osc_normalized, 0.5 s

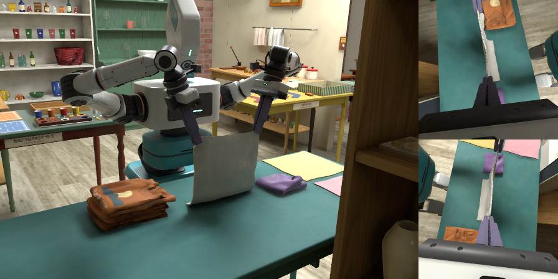R 460 -176 1012, 5 34 -94, 100 -1 5, 3. L 462 63 1010, 4 -37 -93, -100 1 -5, 3. Base. Camera 1396 -782 1350, -79 55 -29, 57 82 2

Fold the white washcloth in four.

[0.295, -0.002, -0.212, -0.006, 0.045, 0.000, 1.00, 0.298, -0.003, -0.210, -0.006, 0.044, -0.003, 0.97, 0.000, 0.000, 0.000]
